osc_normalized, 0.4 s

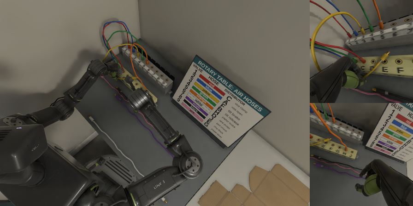R 435 -54 168, -33 30 -90, 83 -36 -43, 12, tips 15 28 125, 15 66 126, 6 44 74, -10 40 66, -22 39 59. L 561 217 54, -6 -12 -99, -91 -40 10, 0, tips 15 -37 125, 16 -56 126, 6 -44 74, -10 -40 66, -21 -39 60. Base. Camera 178 -307 1034, 35 23 -91, 57 -82 1

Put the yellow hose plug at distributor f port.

[0.000, 0.000, 0.000, 0.000, 0.000, 0.000, 0.75, 0.000, 0.000, 0.000, 0.000, 0.000, 0.000, 0.000, 0.000, 0.000, 0.000, 0.000, 0.000, 0.000, 0.000, 0.000, -0.002, 0.003, 0.016, 0.000, 0.000, 0.000, 0.99, 0.000, -0.031, -0.010, 0.003, 0.030, -0.007, 0.000, 0.000, 0.000, 0.000, 0.000, -0.007, 0.000, 0.000, 0.000, 0.000, 0.000, 0.000]
